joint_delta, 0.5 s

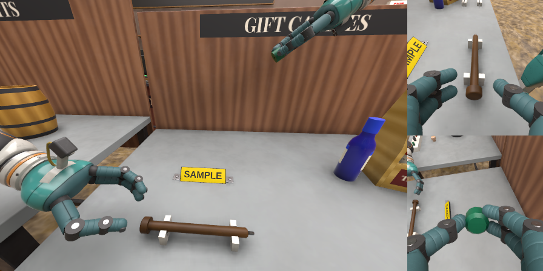R joints 91 85 -82 81 149 -59 25, 557 -295 337, 33 72 -62, 91 -41 0, 20, tips 0 -19 145, 12 16 146, -12 20 146. L joints 92 52 -129 90 -158 -50 -52, 384 80 76, -25 -86 -43, -96 28 0, 44, tips 0 31 145, 12 -30 147, -12 -30 146. Torso joints 484. Base. Head -11 26. Camera 198 -18 292, 88 -18 -43, -20 -98 0

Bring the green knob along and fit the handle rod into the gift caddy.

R500500500500500500500485t500521491i500485495m500480492 L457472514469508509480487t500494499i500505499m500505499 B500500500
